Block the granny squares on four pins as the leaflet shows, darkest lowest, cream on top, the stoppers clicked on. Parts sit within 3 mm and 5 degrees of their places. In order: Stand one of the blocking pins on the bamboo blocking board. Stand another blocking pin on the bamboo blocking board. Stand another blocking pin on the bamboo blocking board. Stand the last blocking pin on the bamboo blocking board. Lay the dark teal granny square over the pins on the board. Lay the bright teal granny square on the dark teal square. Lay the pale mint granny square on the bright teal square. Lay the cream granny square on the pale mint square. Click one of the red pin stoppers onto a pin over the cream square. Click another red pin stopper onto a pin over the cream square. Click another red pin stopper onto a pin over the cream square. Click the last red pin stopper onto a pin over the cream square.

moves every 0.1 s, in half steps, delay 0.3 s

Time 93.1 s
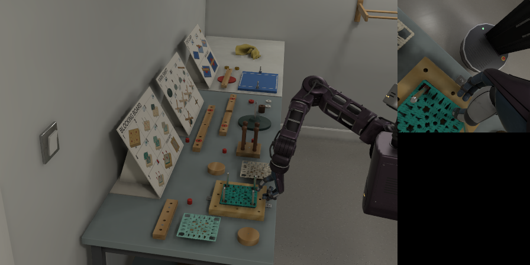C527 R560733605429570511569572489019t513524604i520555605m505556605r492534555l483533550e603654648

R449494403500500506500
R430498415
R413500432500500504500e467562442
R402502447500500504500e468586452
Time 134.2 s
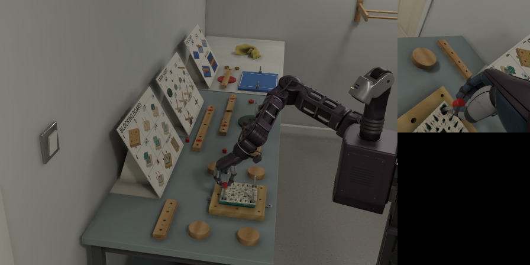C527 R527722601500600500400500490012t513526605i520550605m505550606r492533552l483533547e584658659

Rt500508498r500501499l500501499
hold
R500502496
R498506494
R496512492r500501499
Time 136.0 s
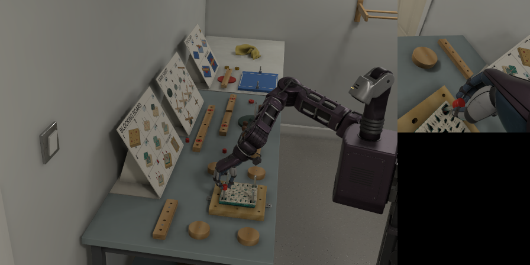C527 R527724601500600500400500490015t513524605i520551605m505552606r492535549l482534545e583659659

R502468498m500501500r500498503
R500482498t500501500i500501500r500500502
Rr500500502l500500501
hold
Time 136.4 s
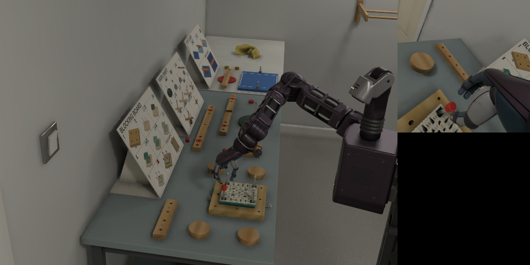C527 R527716601500600500400500490031t513517604i520560605m505561605r492533552l482532547e585654659

hold
Rr500501501l500500501
R502498496
R502486498l500501501
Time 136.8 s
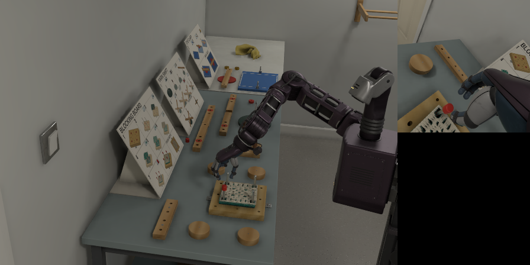C527 R527715601500600500400500490030t513518604i520561605m505561605r492533554l482532548e586653659

R502470504
R509458526
R517454555
R526464581e561484557
R531482598
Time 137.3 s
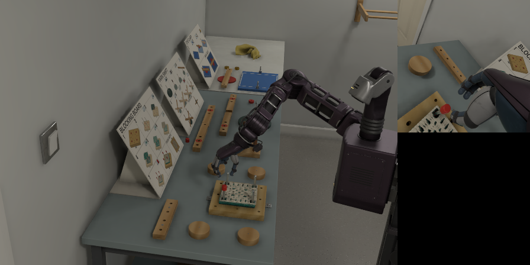C527 R527711602500600500400500490030t513518604i520561605m505561605r492534555l482533550e586652659

R533494604
R531500604
R531500606e579518556
R531500606502500500500
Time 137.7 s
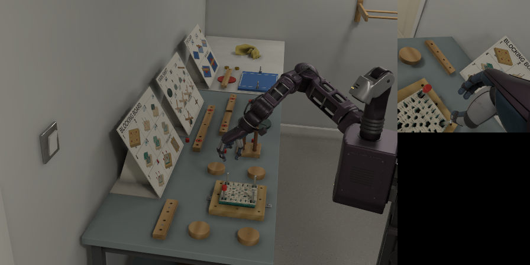C527 R532705619500600500400500490030t513518604i520561605m505561605r492534555l482533550e598649670

R533498604
R533498604
R531498604
R531498604e569526525
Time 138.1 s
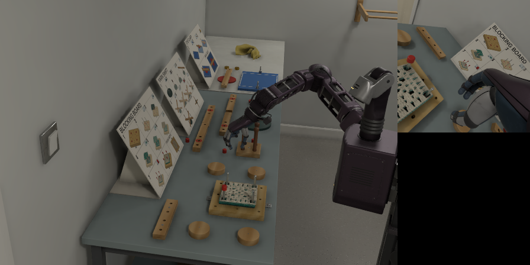C527 R539705641500600500400500490030t513518604i520561605m505561605r492534555l482533550e614654682

R531498606e565522519
R531498604e557522515
R531500606e553526513
R533500606e544522508
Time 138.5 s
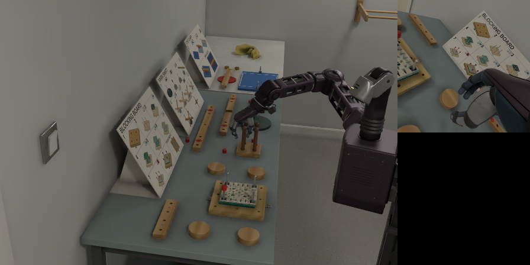C527 R544705660500600500400500490030t513518604i520561605m505561605r492534555l482533550e629660689

R531498606
R531498606
R531498606
R533500606
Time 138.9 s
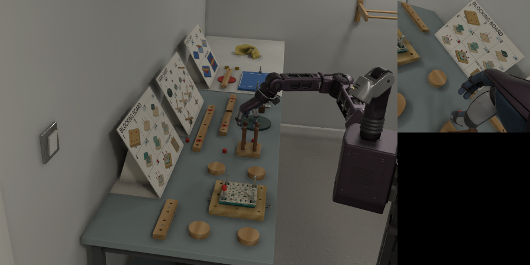C527 R551705682500600500400500490030t513518604i520561605m505561605r492534555l482533550e640665692

R531500606
R531504604
R528518593e482504501
R524540581
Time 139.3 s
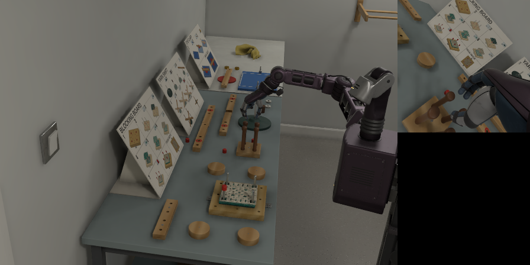C527 R558705707500600500400500490030t513518604i520561605m505561605r492534555l482533550e644668693

R517562557
R510580533
R505586514
R502584504
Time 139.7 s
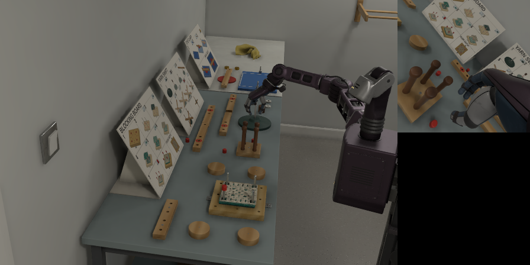C527 R564711726500600500401500490030t513518604i520561605m505561605r492534555l482533550e641670693

R500570498
R500552496
R500530496
hold
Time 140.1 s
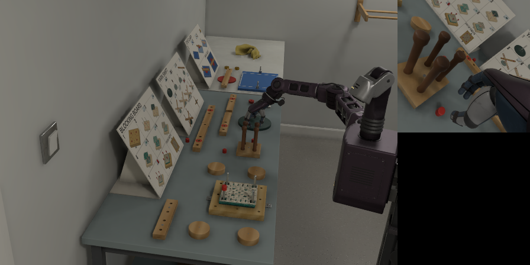C527 R564726729500600500400500490030t513518604i520561605m505561605r492534555l482533550e639677693

hold
hold
hold
hold
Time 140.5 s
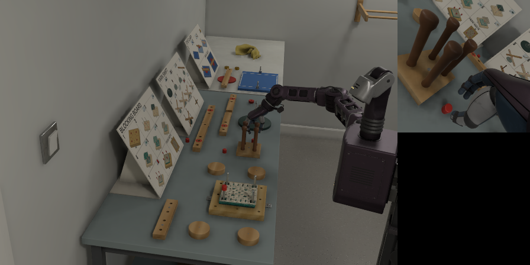C527 R564734729500600500400500490030t513518604i520561605m505561605r492534555l482533550e639680693

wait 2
R500510498m500499500
R500524496t501508499i500496500m500496499r500500499
R502536496t500502500i500498500m500498500r499500500
R502538498t501510498i499495499m500495498r500500499l500500499e490510502
R502534498t499498500i500501500m500501500r500500501l500500501
R500526498t499497501
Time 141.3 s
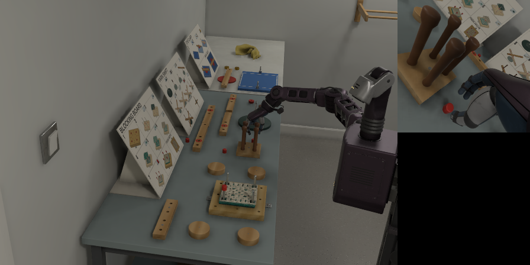C527 R564736729500600500400500490027t513520604i520560605m505559605r492534555l482533550e638681693

R500516498l500500501
R500504498
hold
hold
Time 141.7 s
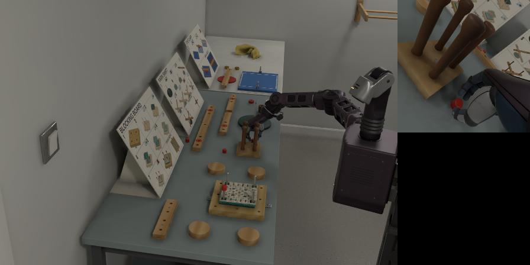C527 R565743729500600500400500490023t513522604i520558605m505558604r492534556l482533550e637683693

hold
Rt500507500i500496501m500496501
Ri500496501
Ri500495500m500495500
Rt500505500i500492500m500494500
Rt500505500m500494500
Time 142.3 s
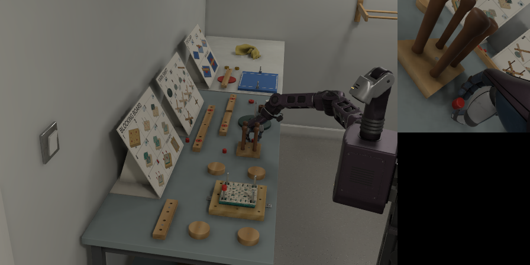C527 R565744729500600500400500490025t512521605i520559605m505558605r492534556l482533551e637683693

Rt500500499i500497500m500495500
Rt501504499i499496499m500499499
Rt501510497i499494498m500498498r500500498l500500498
Rt501513497i499494498m500497498l501500498
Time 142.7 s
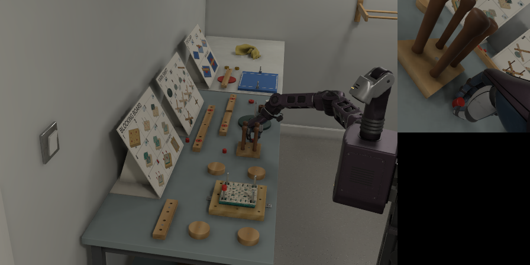C527 R565744729500600500400500490013t512527605i520552607m505552606r492534556l482533551e637683693

Rr500500497
R500488498t502511497i499494498l501500498
R500470498m500496498r500500498
R500444496500496500500i499493498r500500498l500500498
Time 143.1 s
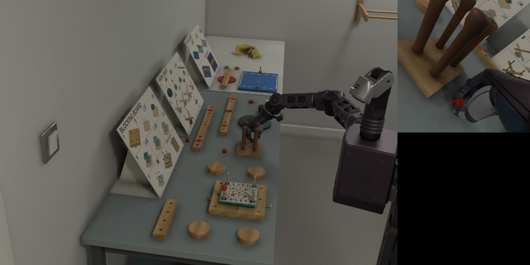C527 R565744729500600500400500490012t512527605i520551606m505551605r492534555l482533550e637683693

R500418496500488500500
R500398496500484500500r500500498l500500498
R500384496500482500500
R495386486500480500500r500500498l500501498e482454495
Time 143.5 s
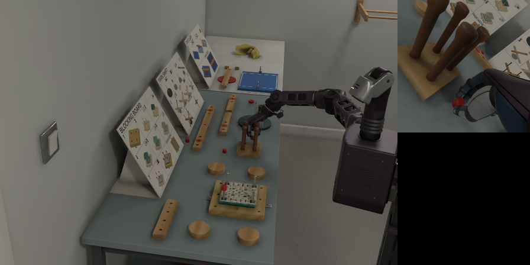C527 R565739729500600500401500489011t512528605i521551606m505551605r492534552l483533547e638681693

R488390467500476500500
R477414441500474498500r500501498l500501498
R466450412500476498500
R461480394500478500500
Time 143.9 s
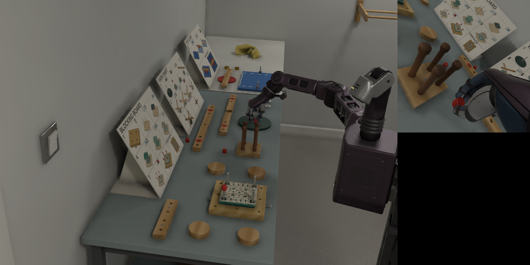C527 R565720729499600500402500479011t512528605i521551606m505551605r492534550l482533545e637674693

R459494386500478500500
R463498384500476500500m500496499r499501499l500501500e496492498
R468500382498478500500e492490498
R472500383498480500500e488492497
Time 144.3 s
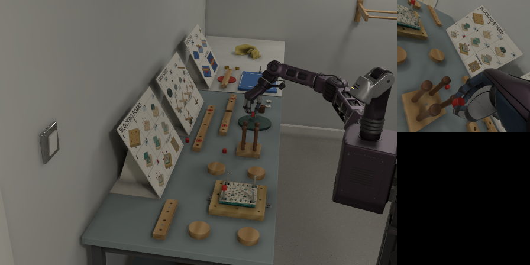C527 R558705713500600501408500461011t512528605i521551606m505551605r492535548l482534543e636669692

R476502379498480500500e484494497
R480502379498480500500e482490495
R482500379498482502500e476486493
R484500379498484502500
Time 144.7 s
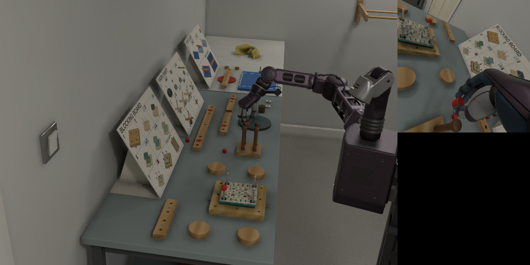C527 R551705690500600501415501447011t512528605i521551606m505551605r491536547l482535543e634667692

R488500377498484500500
R490500377500482500500
R492498379500482500500
R494500380498482500500e451478480
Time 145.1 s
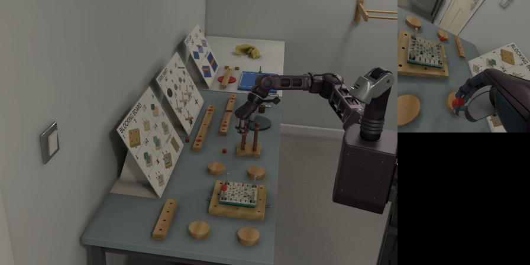C527 R547705666500600501423500437011t512528605i521551606m505551605r491536547l482535543e629664690

R498500380498482500500t503511496r500501499
R502500382500480500500
R506498382500478500500
R510500380498478500500e442478461
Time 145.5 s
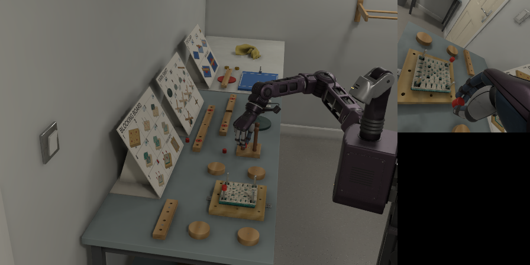C527 R546705641500600501431501427011t512528605i521551606m505551605r491536547l482535543e620661687

R514502381498478500500e442476457
R517512389498478500500e442484455
R517532399500478500500
R512544424500480500500t502510497i498492497
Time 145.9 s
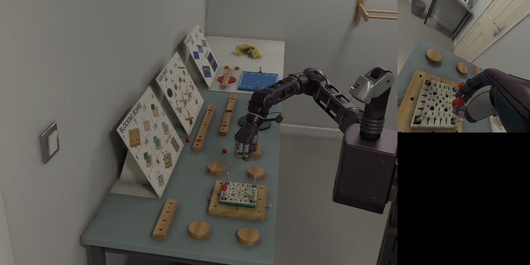C527 R546705617500600501443501418011t513528604i521551606m505551605r491536547l482535543e608656680

R506544458498486500500
R503534484498490502500
R502516496
R502504498
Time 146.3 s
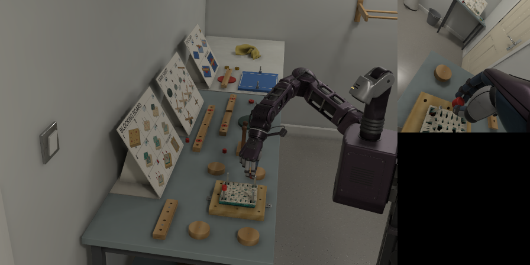C527 R549711597501600501456501410011t513528604i521551606m505551605r491536547l482535543e596655671

hold
hold
R508510506
R513520513
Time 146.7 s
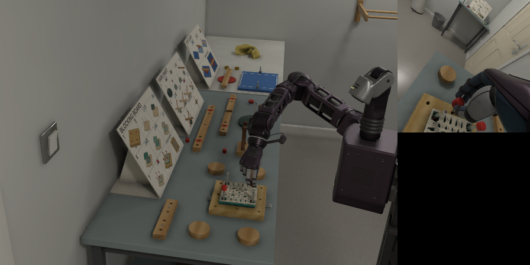C527 R550715595500600500460500408011t513528604i521551606m505551605r491536547l482535543e594658670

R510526510
R504526502
R500524498
R500518496
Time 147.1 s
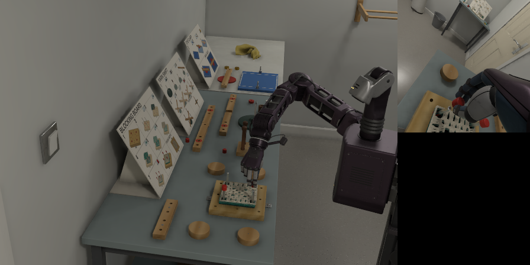C527 R551718597500600500460500408011t513528604i521551606m505551605r491536547l482535543e595659672

R502516498e496502496
R502514498
R500508498
hold
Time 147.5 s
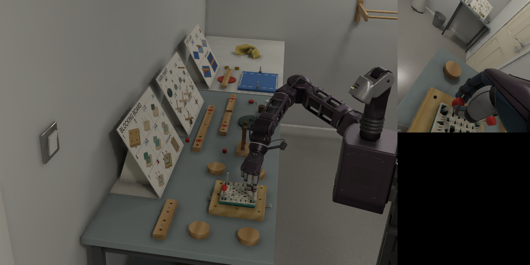C527 R551722597500600500460500408011t513528604i521551606m505551605r491536547l482535543e595662672

hold
hold
hold
hold
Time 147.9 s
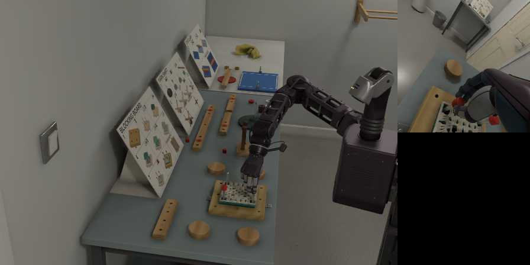C527 R551724597500600500460500408011t513528604i521551606m505551605r491536547l482535543e594662672

R500502498
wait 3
R502498498t500505499i499496499m500498499
R502496498t500501500i500499500m500499500
R500488498t500498500i500502500m500502500
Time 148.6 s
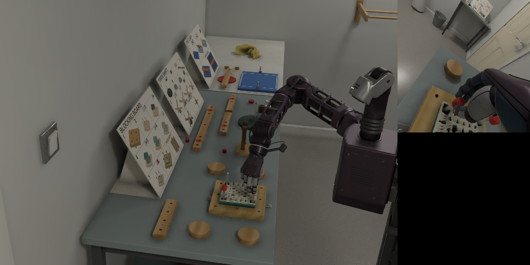C527 R551724597500600500460500408011t513528604i521551606m505551605r491536547l482535543e594662672

R498480494t500496500i500504500m500505500
R495478486t500491499i500511499m500510499r500500501l500500501
R489484475502500498500t500492500i499510499m500508500r500497503l500500503
R485492469t500495500i499506499r500499504l500499503
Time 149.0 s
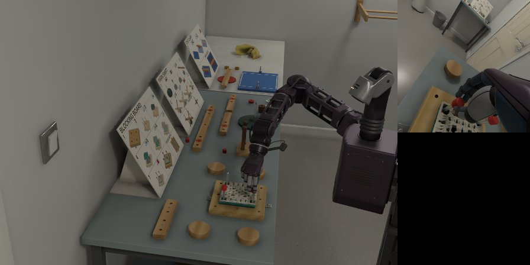C527 R551723597500600500460500408014t513526605i521552606m505552606r491536547l482535543e594662672

R487500469502500498500i499501500m500501500r500498504l501498505
R493502482502500500500i500499500r500499505l501498503
R498500492l501499502
Rr500500503l500500501
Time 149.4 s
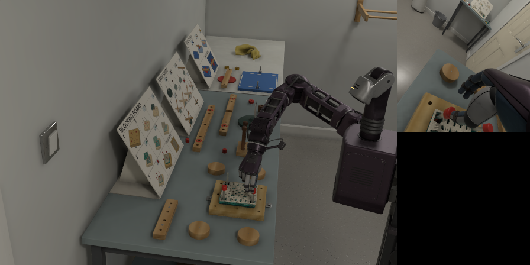C527 R549720593501600501460501408031t513518605i520562605m505561605r491535550l482534546e592660669

Rl500500502
hold
R500504498
R500512498
R500516498
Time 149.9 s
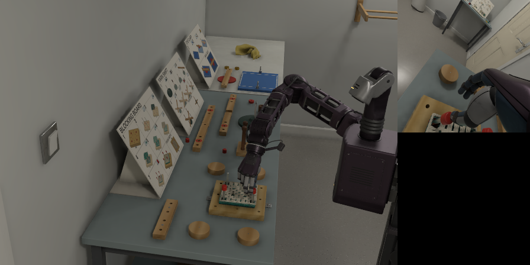C527 R548720591501600502460502408031t513518605i520561605m505561605r492534555l482533550e590659667

R498518500e496504498
R498522500
R498524500
hold
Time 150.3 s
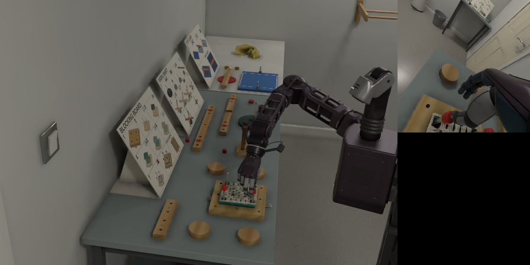C527 R548721591500600502460502408030t513518604i520561605m505561605r492534555l482533550e590660667

hold
R500516502
R500506502t500499501
R504496504
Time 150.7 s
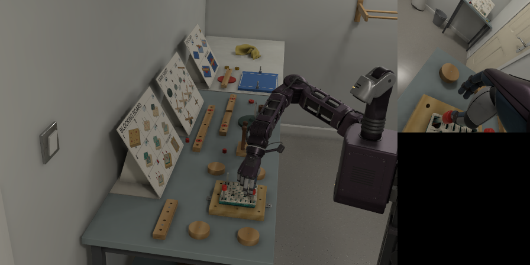C527 R548722591500600503460502409030t513518604i520561605m505561605r492534555l482533550e589659666

R507490512t500499501
R513490521496500502500
R517502525
R515516521
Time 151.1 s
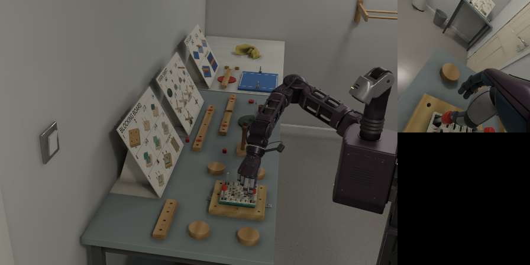C527 R549722592501600503460503408031t513518604i520561605m505561605r492534555l482533550e590659667

R508526510t500501499
R502522502500500500500
R500512498
hold
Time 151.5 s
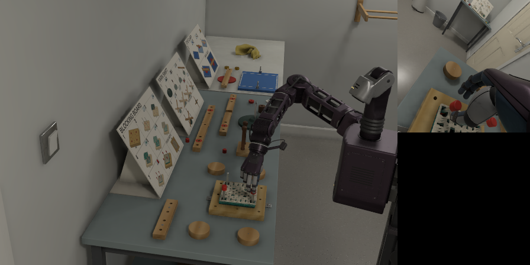C527 R551723597500600501460501408031t513517605i520561605m505561605r492534555l482533550e594661672

hold
Rt500504500i500495500m500495500
hold
Rm500495500
Rt500503500i500495500m500495500
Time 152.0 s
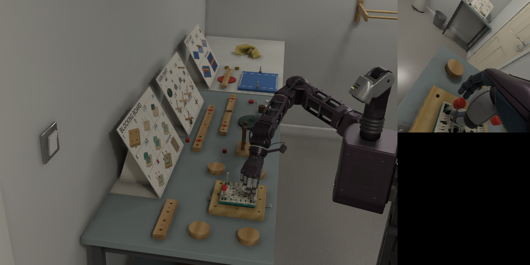C527 R551725597500600500460501408030t513518604i520561605m505561605r492534555l482533550e594663672

Rt500503500m500495500
Ri500495500m500495500
Rt500503500i500495500m500495500
Rt500503500i500495500m500495500
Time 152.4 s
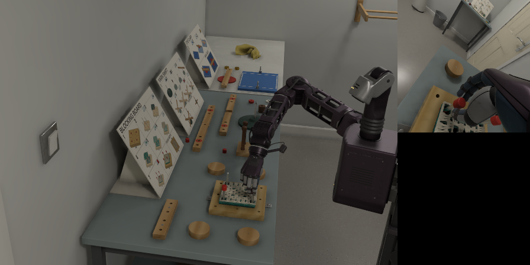C527 R551725597500600501460501408019t513523604i520555605m505554605r492534555l482533550e594663672

Rt500499500i500495500m500500499
Ri500495500m500501499
Rt500505499i499499499m500497499l500500499
Rt500508498m500496499r500500498l500500498
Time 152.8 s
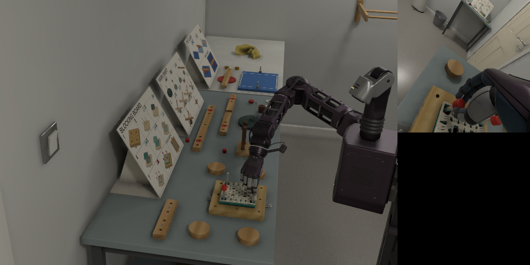C527 R551725597500600501460501408013t513524604i520550605m506550606r492534555l482533550e594663672

hold
R500492498t500506499r500500497l501500498
R500484498t500505499i500498499l501500498
R500482502e506488500
